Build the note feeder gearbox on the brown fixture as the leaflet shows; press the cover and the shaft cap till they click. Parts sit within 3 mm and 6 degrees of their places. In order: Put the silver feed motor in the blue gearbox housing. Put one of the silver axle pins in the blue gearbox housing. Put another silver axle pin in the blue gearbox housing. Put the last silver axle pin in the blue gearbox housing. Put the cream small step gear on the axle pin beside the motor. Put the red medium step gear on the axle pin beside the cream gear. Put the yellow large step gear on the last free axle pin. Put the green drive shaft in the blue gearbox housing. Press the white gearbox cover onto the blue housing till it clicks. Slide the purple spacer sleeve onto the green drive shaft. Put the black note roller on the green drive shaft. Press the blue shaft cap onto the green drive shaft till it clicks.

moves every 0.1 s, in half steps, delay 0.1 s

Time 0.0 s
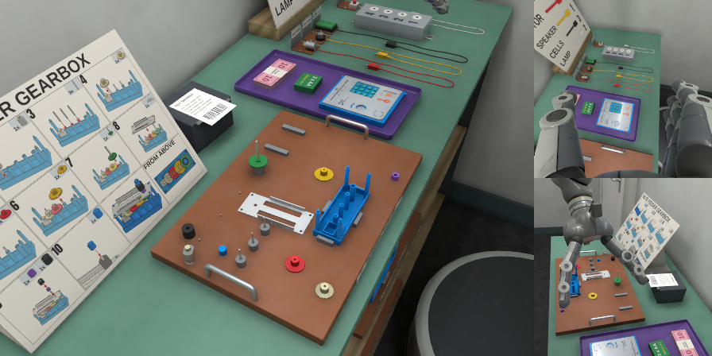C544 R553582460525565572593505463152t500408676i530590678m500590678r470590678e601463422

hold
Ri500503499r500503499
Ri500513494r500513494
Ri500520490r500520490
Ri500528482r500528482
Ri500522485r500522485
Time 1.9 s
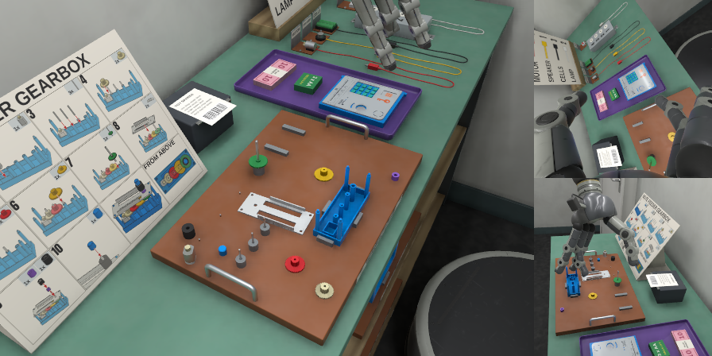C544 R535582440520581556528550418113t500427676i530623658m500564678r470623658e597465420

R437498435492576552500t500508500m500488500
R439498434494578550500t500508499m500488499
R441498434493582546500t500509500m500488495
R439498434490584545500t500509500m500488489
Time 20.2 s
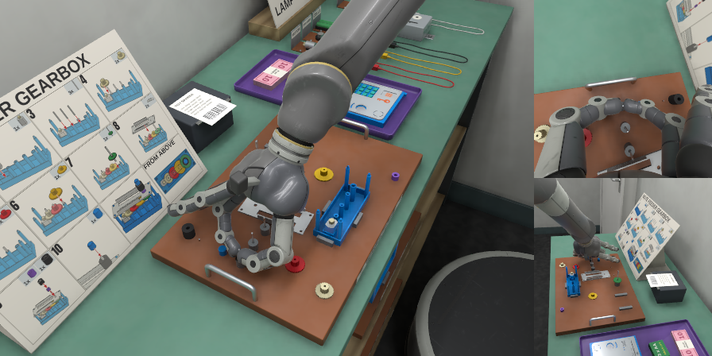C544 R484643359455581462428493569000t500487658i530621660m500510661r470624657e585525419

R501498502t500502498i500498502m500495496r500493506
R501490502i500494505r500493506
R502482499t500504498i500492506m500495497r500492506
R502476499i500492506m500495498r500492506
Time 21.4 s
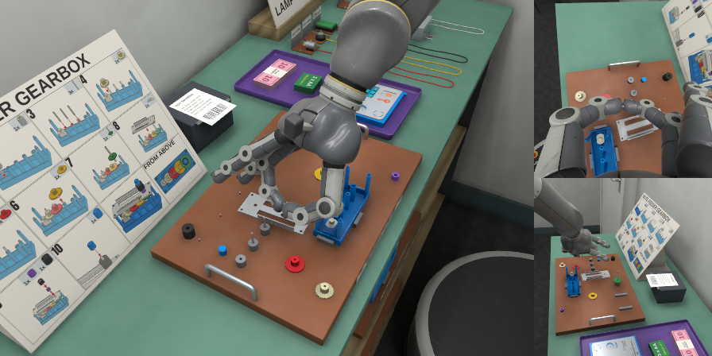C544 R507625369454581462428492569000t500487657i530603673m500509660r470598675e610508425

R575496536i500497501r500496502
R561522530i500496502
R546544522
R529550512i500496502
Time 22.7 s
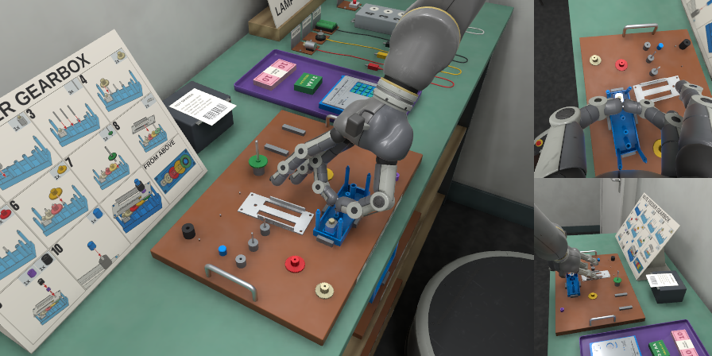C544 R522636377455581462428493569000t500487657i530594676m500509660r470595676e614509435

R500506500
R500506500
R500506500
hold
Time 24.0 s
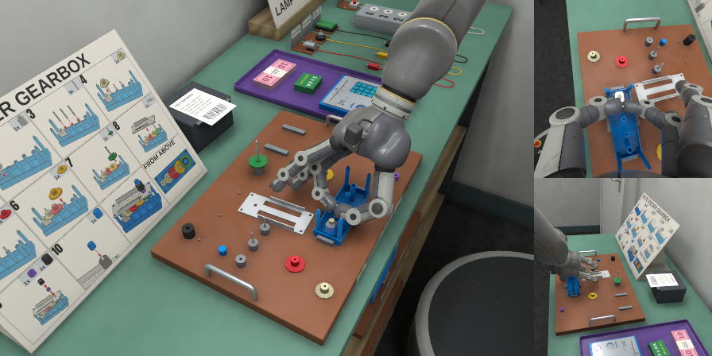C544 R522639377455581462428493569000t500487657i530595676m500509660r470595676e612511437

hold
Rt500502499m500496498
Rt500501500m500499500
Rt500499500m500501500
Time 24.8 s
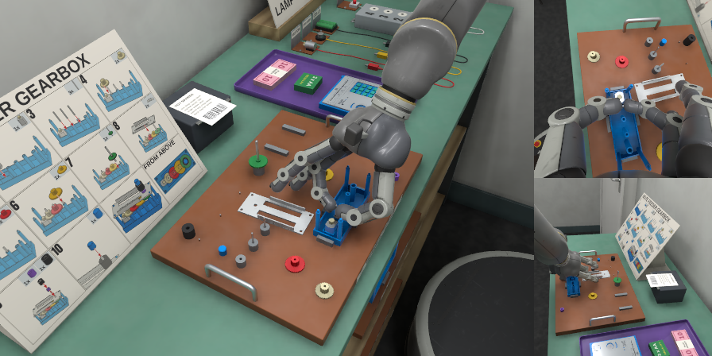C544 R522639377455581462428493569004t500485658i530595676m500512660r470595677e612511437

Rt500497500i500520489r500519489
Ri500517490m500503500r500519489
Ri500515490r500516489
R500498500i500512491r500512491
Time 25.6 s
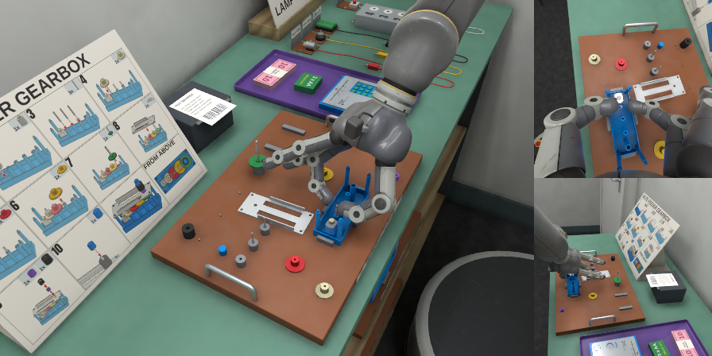C544 R522634377455581462428492569013t500481658i530623658m500517660r470621660e617508433

R456468486500506500500
R438486481500508500500e466508470
R422506477500510500500e445520474
R418518476500512500500e435526469
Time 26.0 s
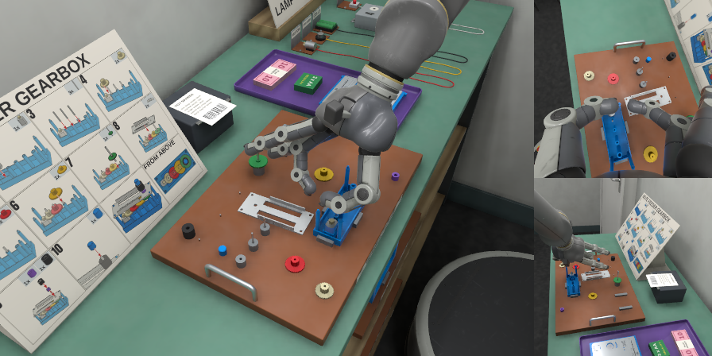C544 R510628373453581465432493573013t500481658i530624657m500517660r470621660e610509426

R420524475501514502500e434528461
R422528477501514502500e438528453
R441528482501510502500
R461524488501506502500
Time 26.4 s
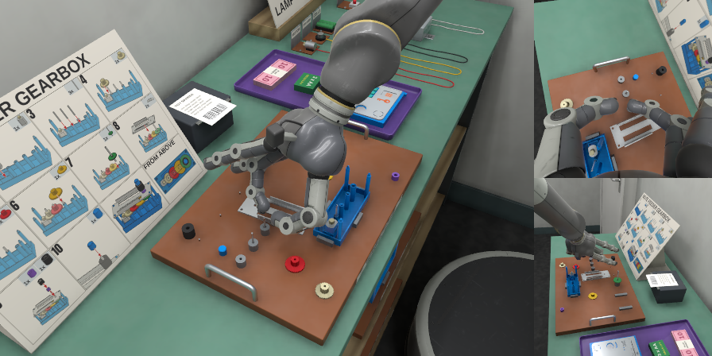C544 R493634368450581469439493579013t500481658i530624657m500517660r470621660e596515418

R480514495501504502500
hold
hold
hold
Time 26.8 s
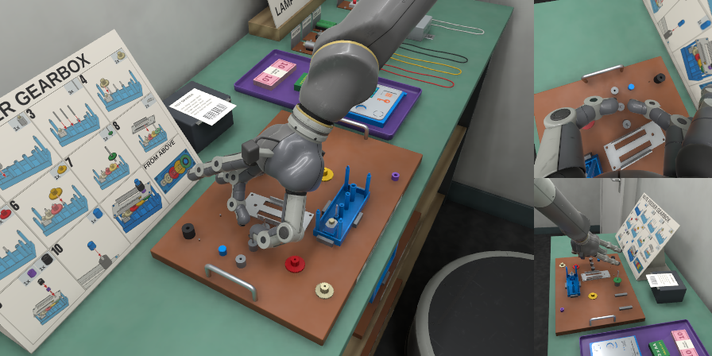C544 R489636367449581470441493580013t500481658i530624657m500517660r470621660e594517416

hold
hold
R501512502
R501522502
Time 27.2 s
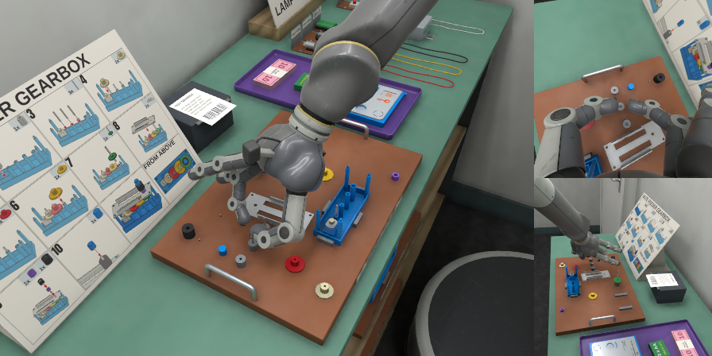C544 R489637368449581470441492580013t500481658i530624657m500517660r470621660e594517416

R500524500
R500520500
R502518499
R500512500
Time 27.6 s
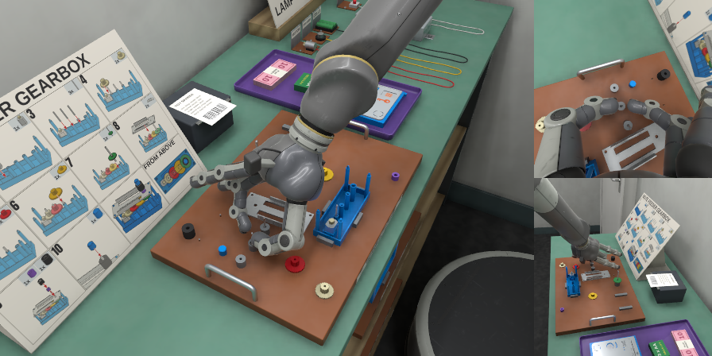C544 R489642368449581470441493580013t500481658i530624657m500517660r470621660e591519417

R500506500
hold
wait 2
Rt500505500m500495500r500503497
hold
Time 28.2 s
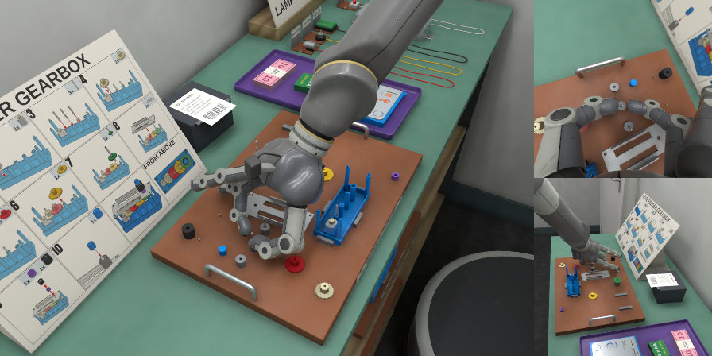C544 R489643368449581470441492580013t500481658i530624657m500517660r470621660e590520417

Rm500495500
Rt500504500m500495500r500504496
Rt500503500m500495500
Rt500503500m500495500
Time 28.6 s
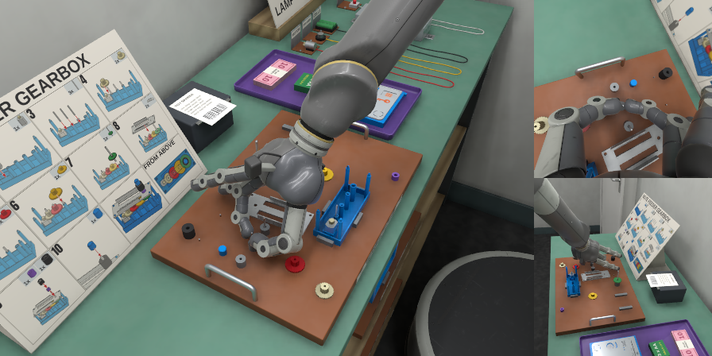C544 R489643368449581470441492580002t500486658i530624657m500511660r470620661e590520417

R500494500t500499500m500498499
R500486500t500501499i500497503m500496497r500503498
R500480500t500502498i500493506m500495496r500498502
R502478499r500494505
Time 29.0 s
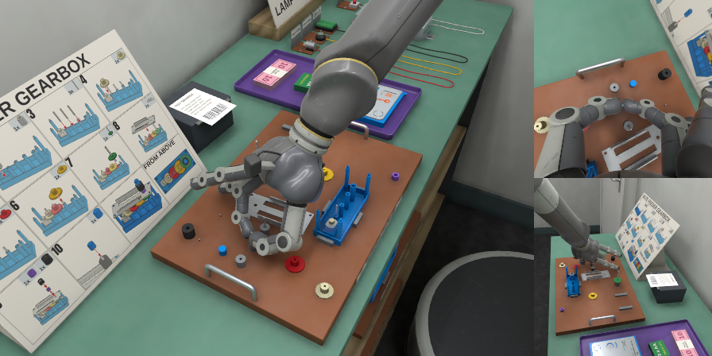C544 R489641368449581470441492580000t500486658i530623658m500509660r470621661e592518416

R507474504t500504498i500492506m500495497r500491507
R517466508500498500500i500492506r500491507
R534460515500494500500i500492506r500493505
R557464523500492500500i500492505
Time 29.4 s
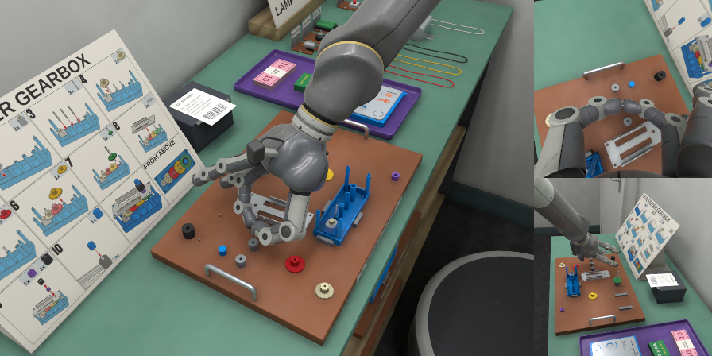C544 R492634368449581470440492580000t500487657i530614666m500509660r470612668e598514419

R571468529500490500500i500492505
R578472531500488500500i500492505r500498501e568472541
R580480533499488498500i500492505r500498501e568474534
R580488531499488498500r500497501e565478529
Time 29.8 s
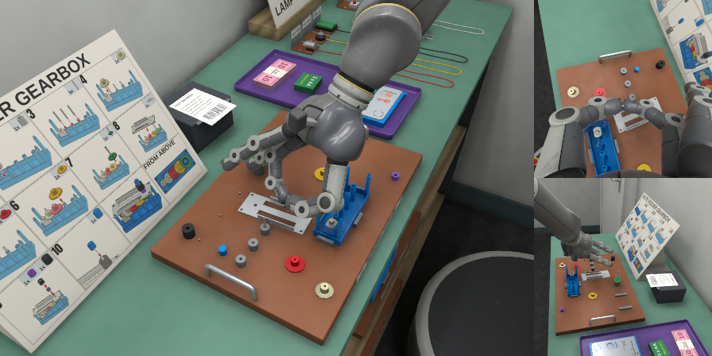C544 R508628375451580466434491575000t500487657i530604672m500509660r470608670e614507427

R574500531498488499500i500497502r500496502e552486529
R560518526498490499500i500499500m500495498r500495503e530498537
R542530517499492498500r500493503e506508542
R526536509e490514536
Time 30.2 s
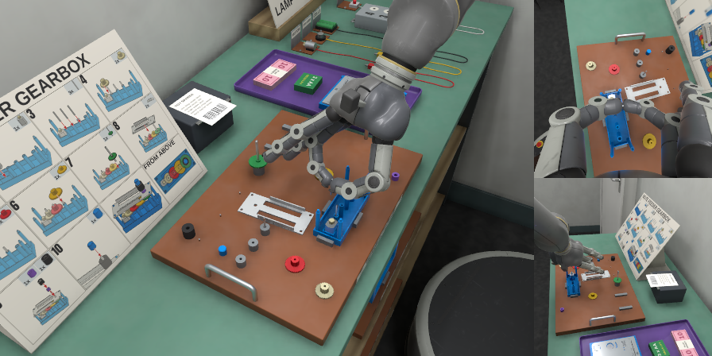C544 R522629381454580463429492570000t500487657i530600675m500509660r470603673e621506434

R512528505i500498501e486514523
R505514503i500497501r500496502e493506510
Re498500501
hold
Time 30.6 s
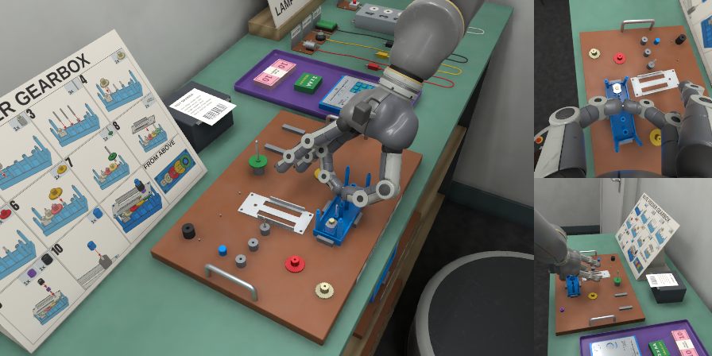C544 R525634381455581462428492569000t500487657i530597675m500509660r470597675e619508437

Ri500498501
R500502500
R500506500
R500510500
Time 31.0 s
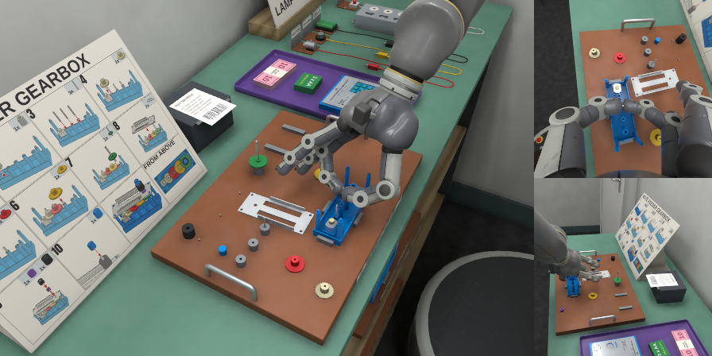C544 R525635381455581462428492569000t500487657i530595676m500509660r470595676e619508437

R500508500
R500506500
R500504500
R500504500
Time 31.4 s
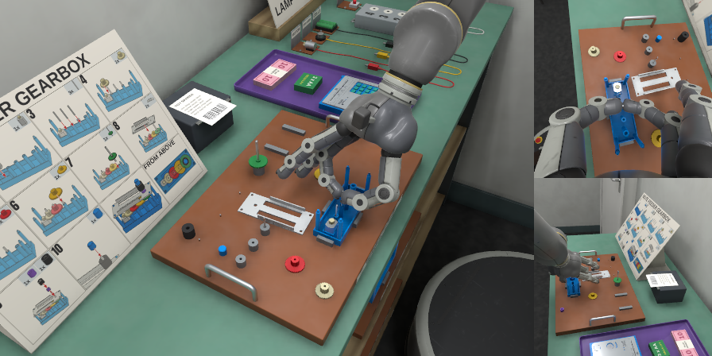C544 R525636381455581462428492569000t500487657i530595676m500509660r470595676e617509438

hold
hold
hold
R501504502
R501508502
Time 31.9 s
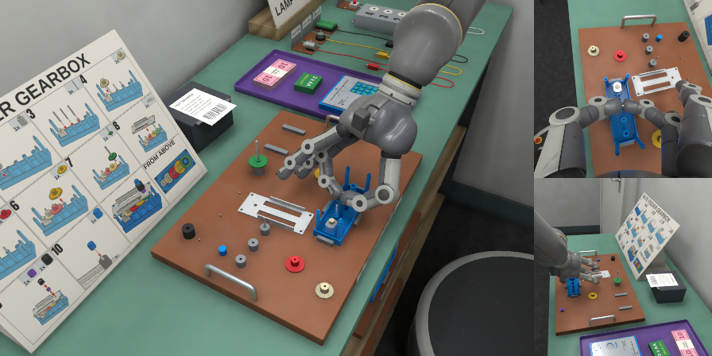C544 R525637381455581462428492569000t500487657i530595676m500509660r470595676e617509439

R500508500
R500508500
R500508500
R500506500
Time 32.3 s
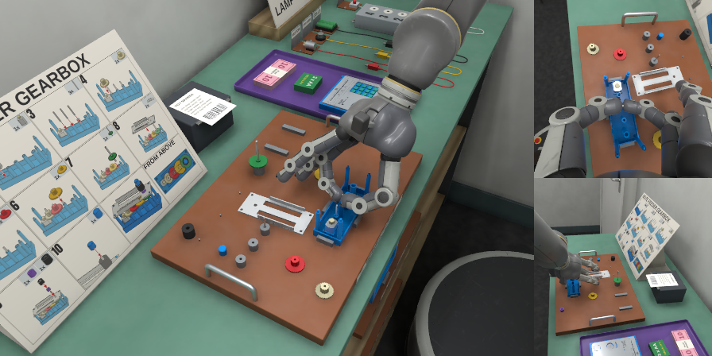C544 R525639382455581462428492569000t500487657i530595676m500509660r470595676e615510440

hold
hold
R500500500t500502499m500496498
Rt500501499m500499499
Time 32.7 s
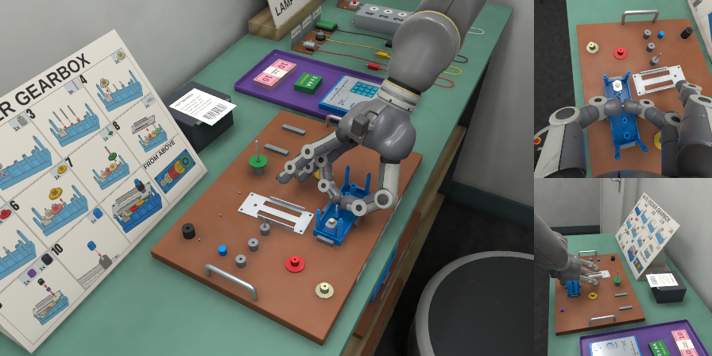C544 R525639381455581462428492569000t500487657i530595676m500509660r470595676e615511440

Rt500499500m500501500
Rt500498500m500502500
Rt500496500m500503500
Rt500495500m500504500
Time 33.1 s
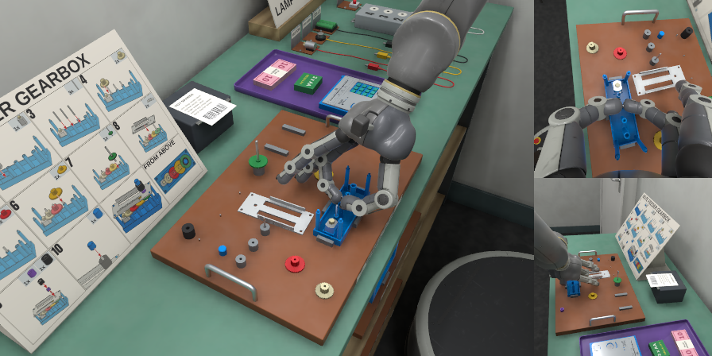C544 R525639381455581462428492569002t500486657i530595676m500511660r470595676e615511440

Rt500493501i500515492m500506500r500514492
Rt500496501i500519489r500517491
Ri500519489r500520487
Ri500516489r500516489
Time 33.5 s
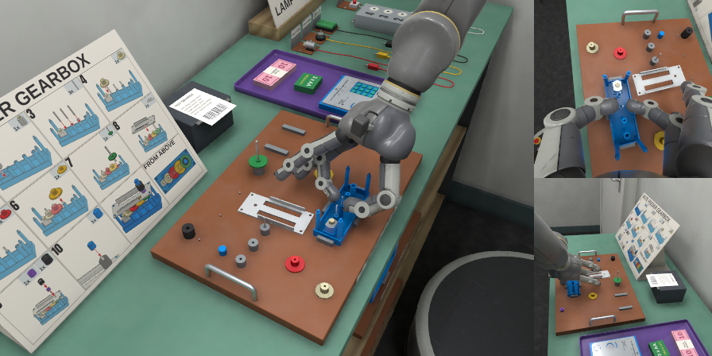C544 R525639381455581462428492569013t500480658i530609669m500516660r470608670e615511440

R500498500i500512491r500513490
R500482500t500501500i500508493
R498466501r500505496
R489458497
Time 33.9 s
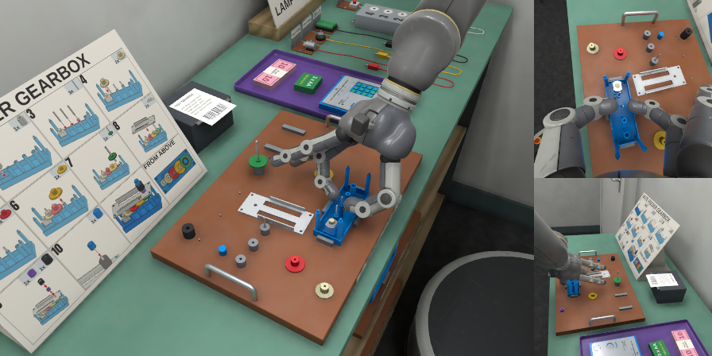C544 R525636381455581462428492569014t500480658i530622659m500517660r470623659e618509438

R475458493500502500500i500504497
R451468489500504500500
R432480487500504500500i500503497
R420494484500506500500i500501499
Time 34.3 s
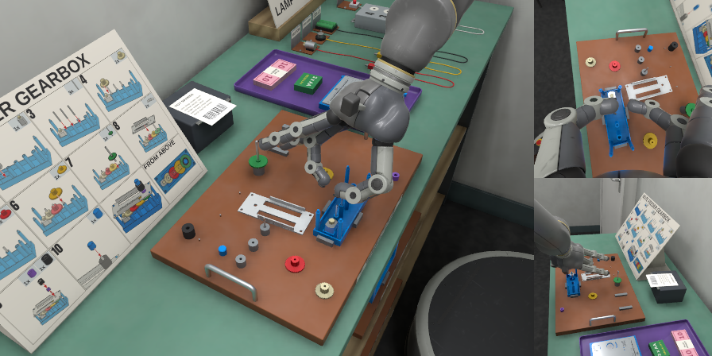C544 R517628380454581463430492571013t500481658i530624657m500517660r470624657e616507430

R417506480500508500500
R424522483501508502500
R433536486501506502500
R452536491501504502500
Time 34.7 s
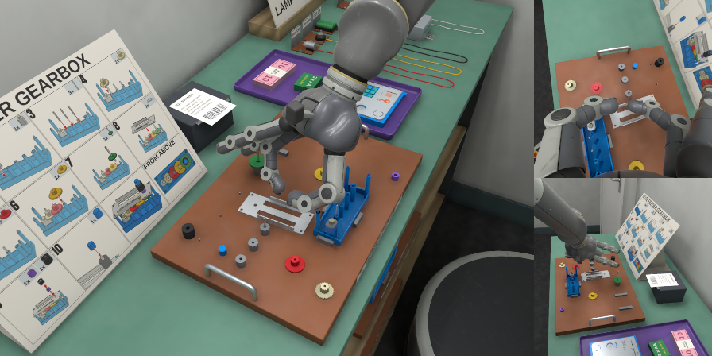C544 R499631376453581465433493574013t500481658i530625657m500517660r470624657e602513425

R471528494501504502500
R487516498
hold
R501500502
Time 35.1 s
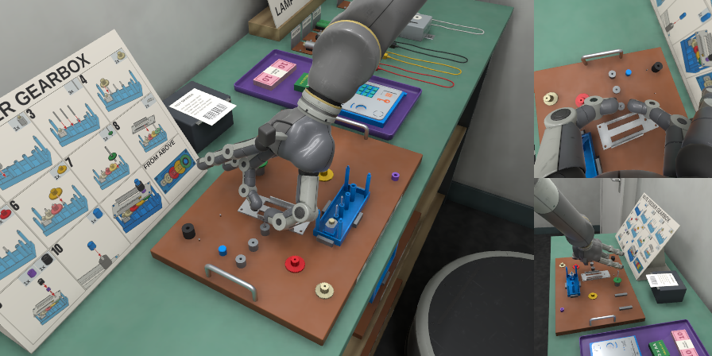C544 R493637375452581466434493575013t500481658i530625657m500517660r470624657e597516424

hold
hold
hold
R500510500
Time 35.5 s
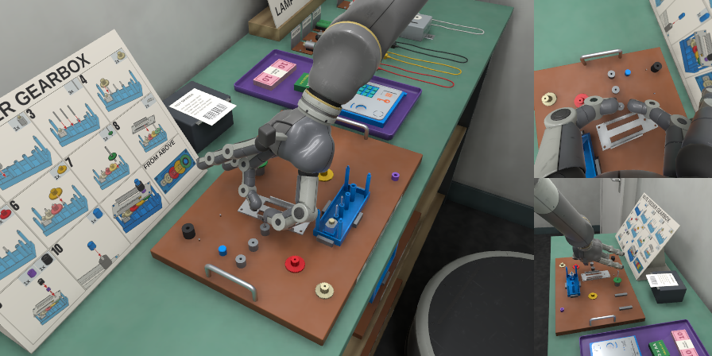C544 R493637375452581466434492575013t500481658i530625657m500517660r470624657e597516424

R500520500
R500524500
R501522502
R502518501
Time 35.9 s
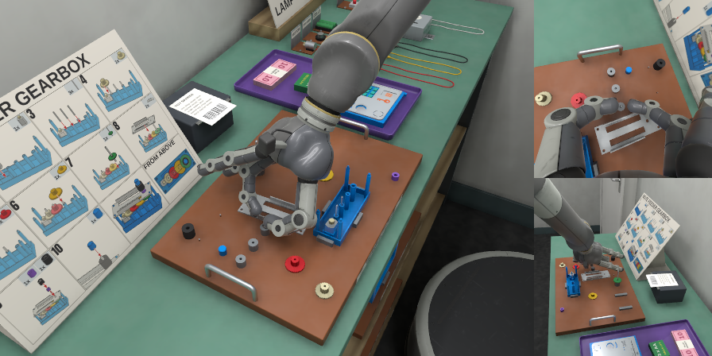C544 R493641375452581466434492575013t500481658i530625657m500517660r470624657e594518425

R500512500
R500506500
hold
hold
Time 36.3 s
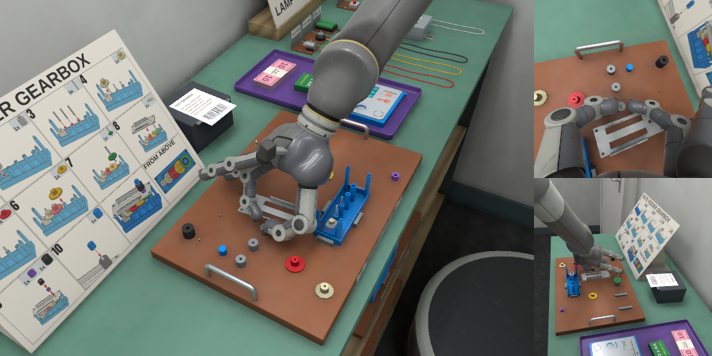C544 R493643375452581466434492575013t500481658i530625657m500517660r470624657e593519426

hold
Rt500505500m500495500
hold
Rt500505500m500495500
Rt500504500m500494500
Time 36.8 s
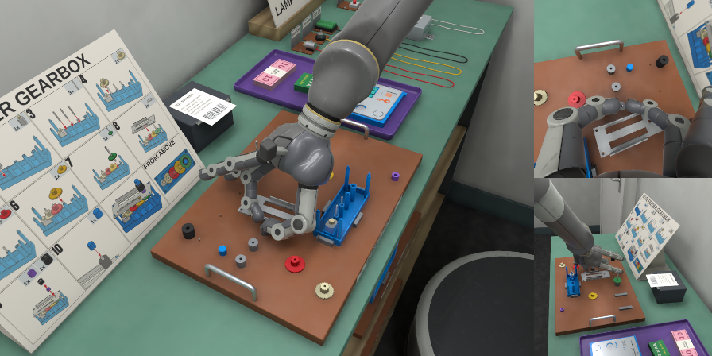C544 R494643375452581466434492575005t500485658i530625657m500513660r470624657e593519426

Rt500504500m500495500
Rt500504500m500495500
R500494500t500500499i500499501m500498498
R500486500t500501498i500495505m500495496r500496503
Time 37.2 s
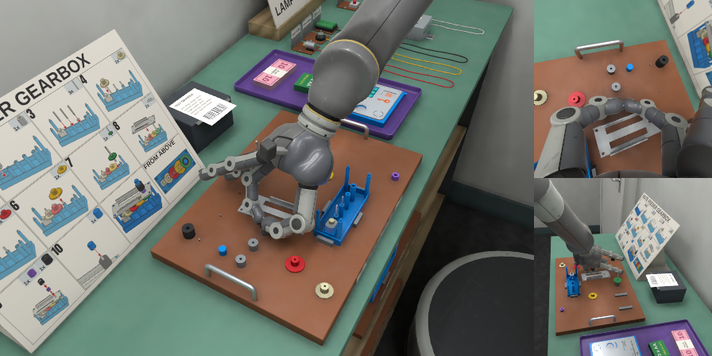C544 R493643375452581466434492575000t500487659i530625657m500510661r470624657e594519426

R502478499t500502497i500493506m500494495r500493506
R502472501t500503498i500493506m500494497r500493506
R512464505i500492506r500492506
R526450509500498500500i500492506r500492506
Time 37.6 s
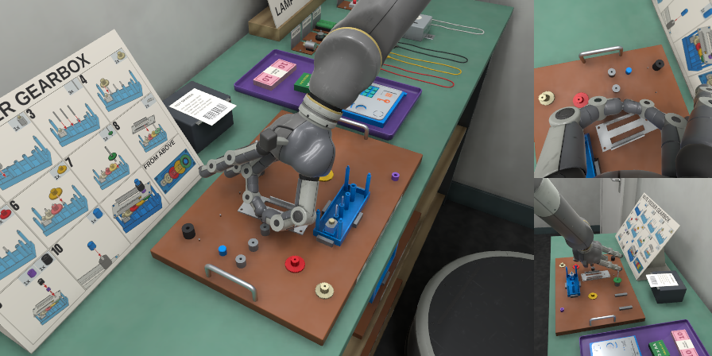C544 R495636376452581466435492575000t500487657i530617663m500509660r470617664e598515425

R544442514500496500500i500492506r500492506
R562444521500494500500i500492505r500492505
R576460526499494498500i500492505r500492505
R584486530499494498500e570472513
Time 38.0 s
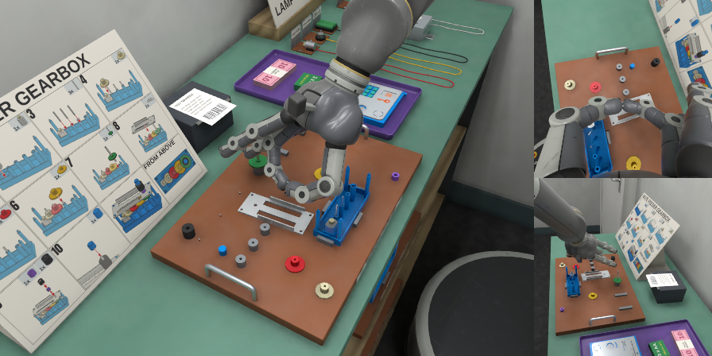C544 R508625380452581465432492573000t500487657i530607670m500509660r470607670e614507427

R586510529500492500500i500493504r500493504e559478508
R583524526500492500500e548484507
R567530522498494499500e529494512
R542534515i500496502r500496502e505504524
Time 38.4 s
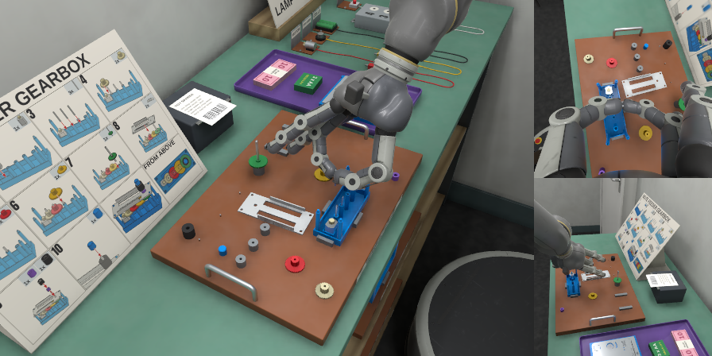C544 R525629385454580463429492570000t500487657i530601674m500509660r470601674e625503429

R521528508499498498500e493508525
hold
hold
Ri500498501r500498501
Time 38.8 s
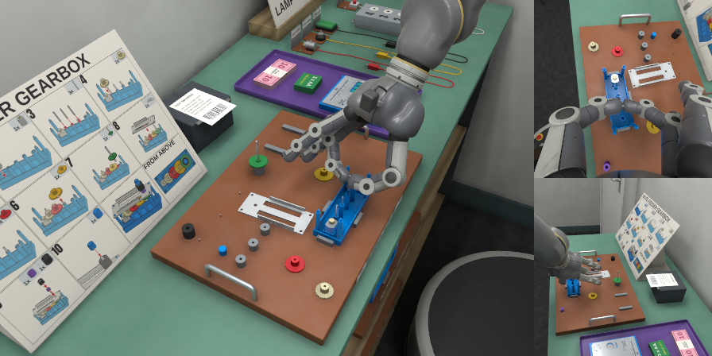C544 R528632386454580462428492569000t500487657i530598675m500509660r470598675e624505432

hold
R500504500
R500508500
R500510500
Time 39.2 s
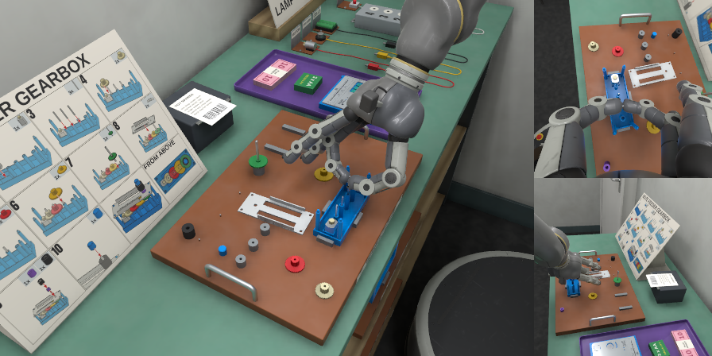C544 R528633386455581462428492569000t500487657i530597676m500509660r470597676e623505433

R500508500
R500506500
R500504500
R500504500
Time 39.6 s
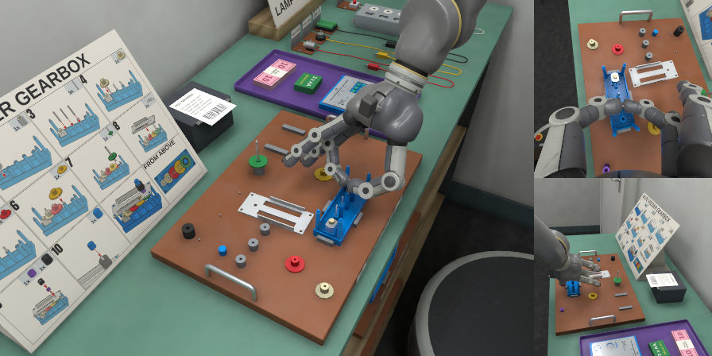C544 R528635386455581462428492569000t500487657i530597676m500509660r470597676e622506434

hold
hold
hold
R500504500
R500508500
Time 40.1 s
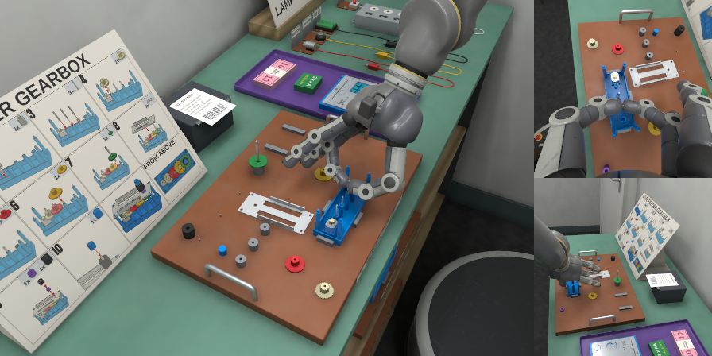C544 R528635386455581462428492569000t500487657i530597676m500509660r470597676e621506435

R500510500
R500510500
R500508500
R501506502
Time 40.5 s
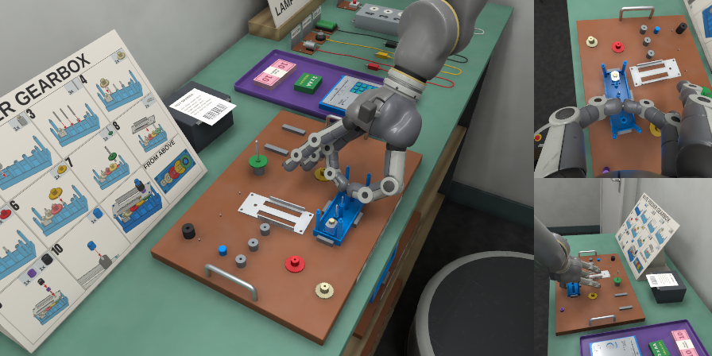C544 R528638386455581462428492569000t500487657i530597676m500509660r470597676e619508438

hold
hold
R500502500
hold
Rt500502499m500496498
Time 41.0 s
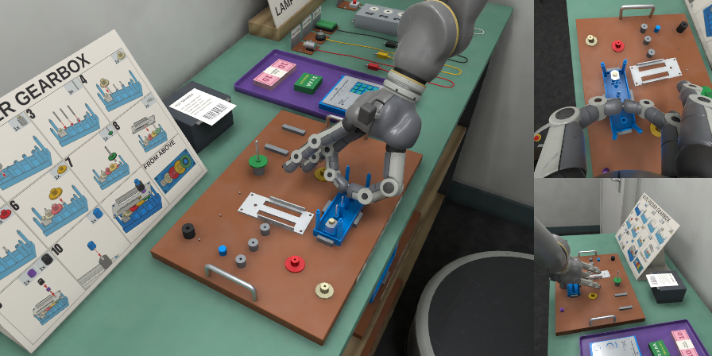C544 R528638386455581462428492569000t500487657i530597676m500509660r470597676e619508438

Rt500501500m500499500
Rt500499500m500501500
Rt500497500m500502500
Rt500496500m500503499
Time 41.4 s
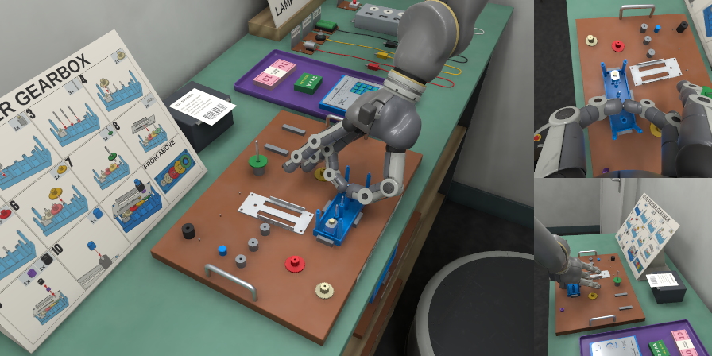C544 R528638386455581462428492569000t500487657i530597676m500510660r470597676e619508438

Rt500495500m500504499
Rt500493501i500514492m500506500r500514492
Rt500493502i500517490r500517490
Rt500497501i500516490r500516490
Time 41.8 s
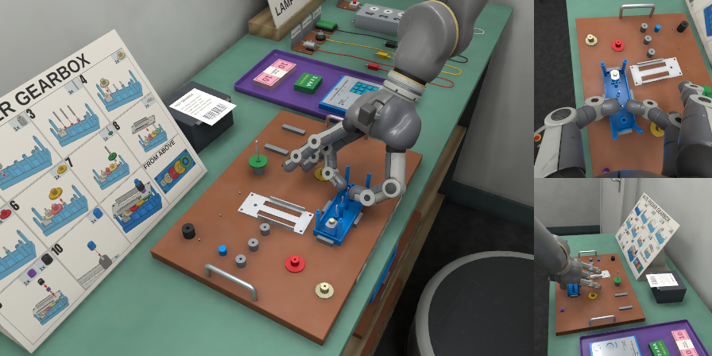C544 R528638386455581462428492569012t500481657i530606671m500516660r470606671e619508438

R500500500t500500501i500514490r500515490
R500498500i500512490r500512490
R499482498500498500500i500510492r500510492
R499464496500496500500
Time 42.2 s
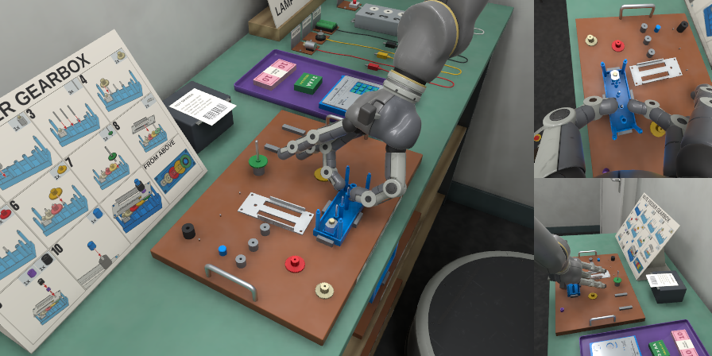C544 R528637386455581462428493569013t500480658i530622659m500517660r470622659e620507436

R496460485500492500500
R492466473500484500500r500501499
R485478456498474501500
R481486441498464501500
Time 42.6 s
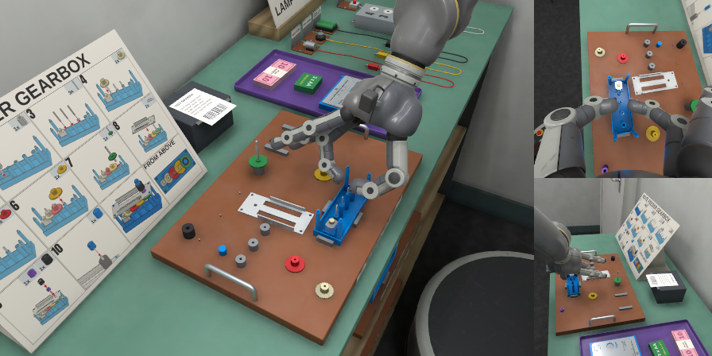C544 R526629380460580456420492559013t500481658i530624657m500517660r470624657e622505430

R478492431498460499500
R479496427498458499500
R479504429498458501500
R478512431496460501500
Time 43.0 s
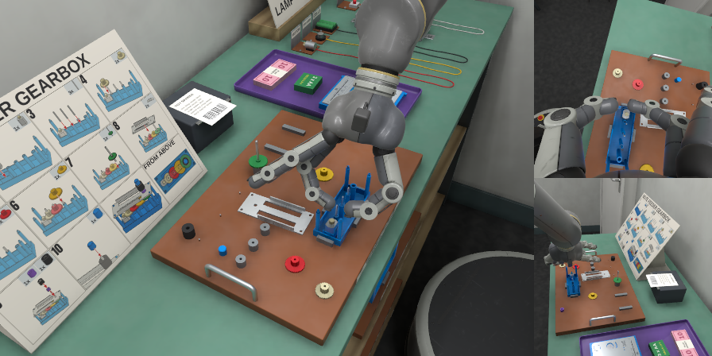C544 R521629364476580445405493531013t500481658i530624657m500517660r470625657e609511431

R478516431496460499500
R478518433498462499500
R484526446498470501500
R489532464498478501500
